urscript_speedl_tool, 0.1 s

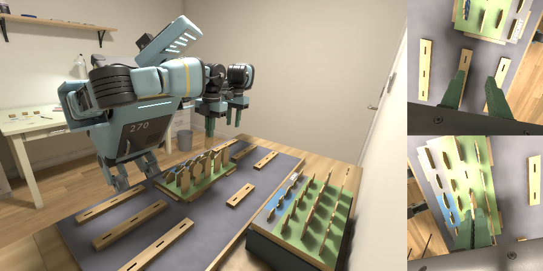R 29 253 677, 0 100 0, 76 0 -65, 2. L 136 258 826, 0 100 -1, -76 1 65, 32. Base. Camera 444, 1 36 93, 100 -3 0

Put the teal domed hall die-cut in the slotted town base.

speedl(in_tool([0.095, -0.030, 0.178, 0.00, 0.00, 0.00]), a=5) # right
rq_move(255) # right
speedl(in_tool([-0.117, 0.032, 0.000, -0.05, -0.02, 0.00]), a=5) # left
rq_move(88) # left
set_base([0.000, 0.000, 0.00])
